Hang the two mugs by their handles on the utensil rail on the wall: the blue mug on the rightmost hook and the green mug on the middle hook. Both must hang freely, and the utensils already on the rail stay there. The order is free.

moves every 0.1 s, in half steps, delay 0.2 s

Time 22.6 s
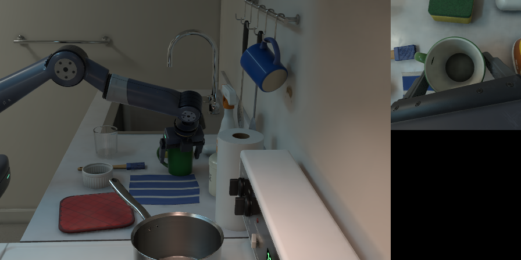C520 R489648592485587548595500530101e419567559

R497500499500500500460
R497500499500500500490
R497500499500500500490
R497494499500500500490
R497486499
R495466498
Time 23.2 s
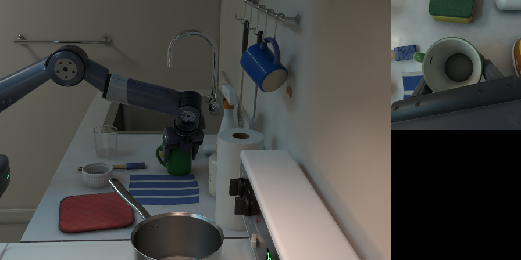C520 R489647592485587548595500530078e419567559

R492442497
R488422497
R484416499
R484424499
R486448498
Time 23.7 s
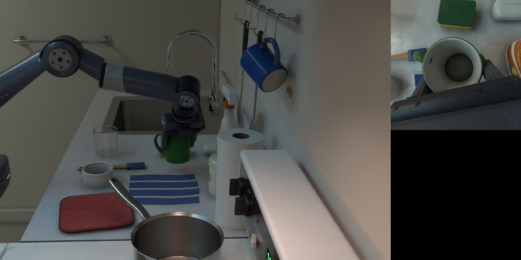C520 R488637592485587548596500530078e416560558

R490470498
R496484497
R499494498
hold
hold
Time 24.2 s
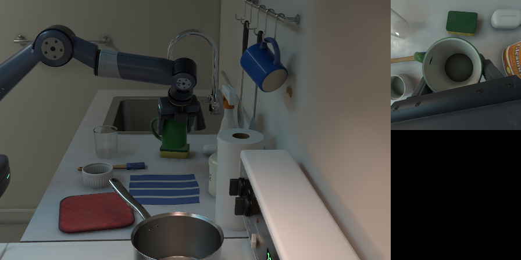C520 R486625592485587548595500530078e412554558

R499492498502504499500
R502484499504508500500
R508474498505512502500
R513468498508516503500
R514456498511522504500
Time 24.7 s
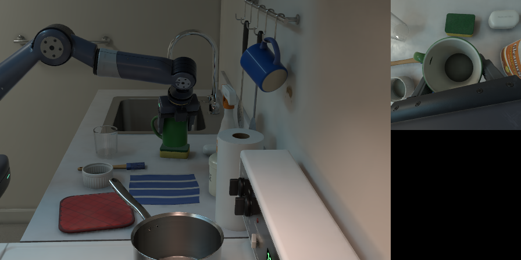C520 R486624592486586549596500527078e411553558

R515444495512528503500
R519434493513532505500
R519430493516534506500
R519428493516534506500
R516428492516534506500
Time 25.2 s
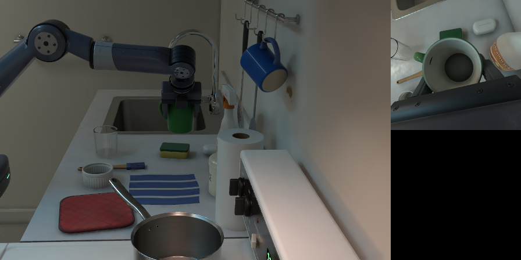C520 R492610591497580560600503501078e409550555

R515430491518534505500
R515430491518534505500
R518432491517534503500
R518436491517534503500
R518438491517534503500
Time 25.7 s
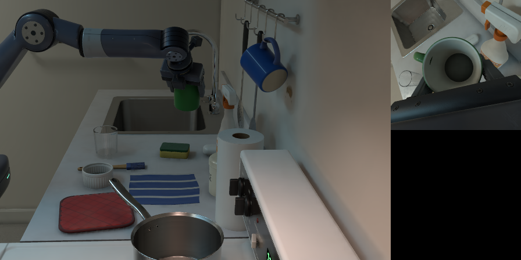C520 R496593590512571569596509473078e404543551

R521442492517534503500
R523446492517534503500
R523450492516532501500
R524452491516534501500
R526456490516534501500
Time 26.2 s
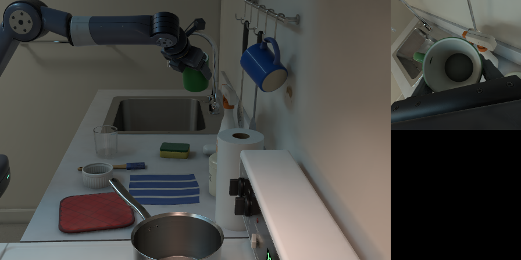C520 R503578588533561572582519446078e398537550

R528460489516534501500
R528462489516534501500
R528464489516534501500
R529466486518534500500
R531466485517534499500
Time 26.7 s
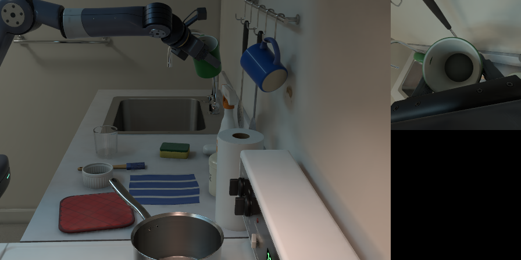C520 R512566585557551565558531425078e394533550

R533468485519534498500
R531470485518532496500
R529474486516528497500
R523476492514522498500
R519480493512518497500
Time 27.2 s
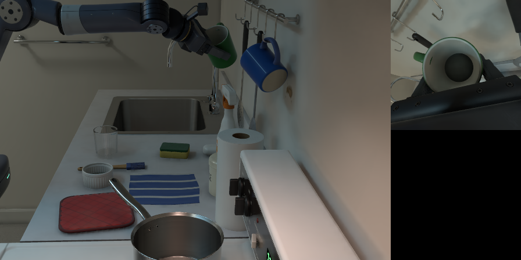C520 R521559582575541551533543416078e391531552

R510486493507514497500
R505490496504508498500
R501492497504504498500
hold
hold
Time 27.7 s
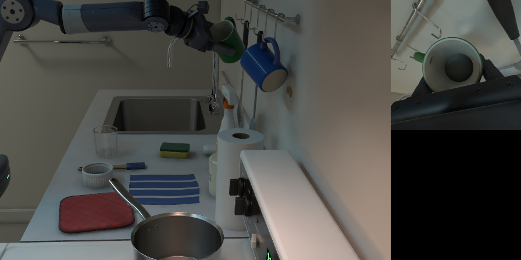C520 R525556580582536544523549416078e392531553

hold
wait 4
R504496498500500500500
R512494497498500501500
R522492494
R530490493499500503500
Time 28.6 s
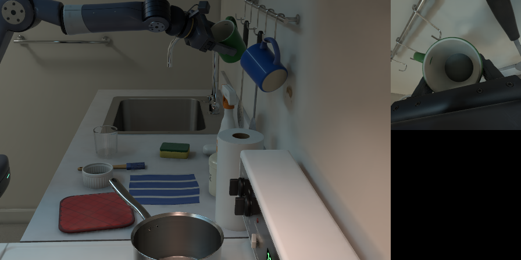C520 R526555580582536544523549416078e392532553

R532490489
R527492487
R524494489505500497500
R521496492508498498500
R518504500515498499500
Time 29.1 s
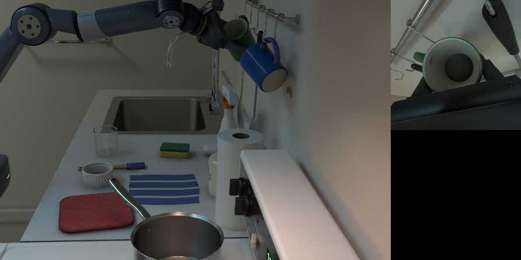C520 R534554578582539543522549415078e401540553

R514512507520498500500
R511518510522498501500
R509520514524496500500
R506520513524496500500
R503520512521498501500
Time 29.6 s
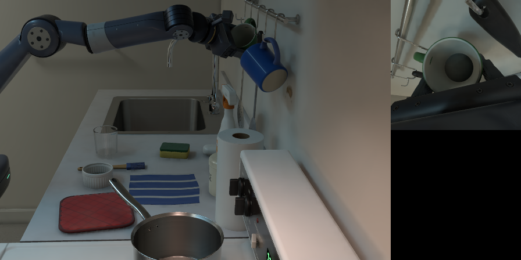C520 R539558580581531551523562425078e407547551

R501514511515498499500
R499508507511498499500
hold
R497498499
hold
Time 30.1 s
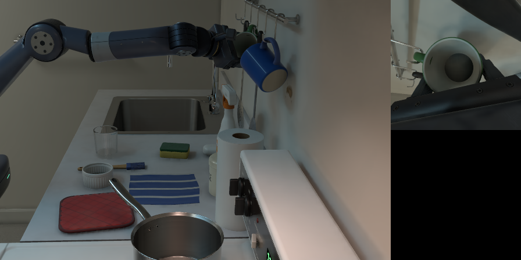C520 R541562583579523556524573436078e409549551

hold
hold
R497496499500500500522
hold
hold
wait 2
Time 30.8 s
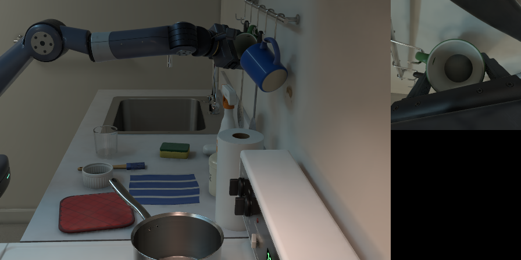C520 R541562583579523556524573436095e409549551

R497498499
R496498500
R488496494
R481492487
R463488473
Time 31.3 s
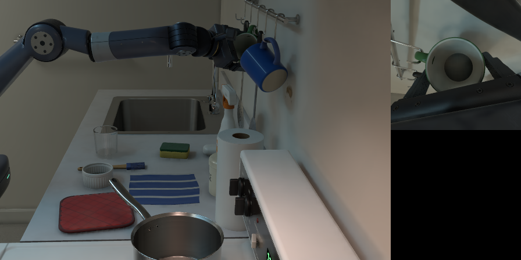C520 R540562583579523556524573436100e409549551

R447484463
R430478451
R423478445
R420478443
R425480449498500501500
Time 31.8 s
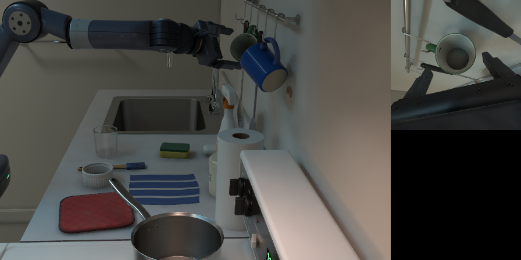C520 R528558573580523556524573436100e398537548

R445484462
R465488477
R483496488
hold
hold
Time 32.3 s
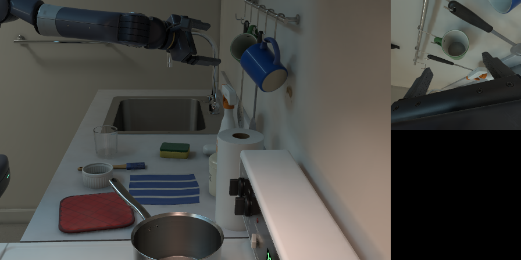C520 R513554563580523556524573436100e384526544

hold
hold
hold
hold
hold
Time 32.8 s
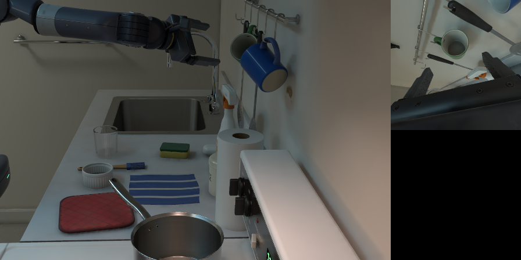C520 R513554563579523556524573436100e383526544

hold
hold
hold
hold
hold
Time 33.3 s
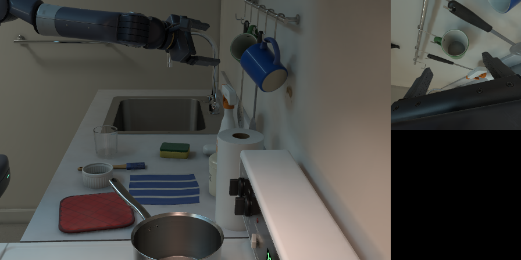C520 R513554563579523556524573436100e383526544

done
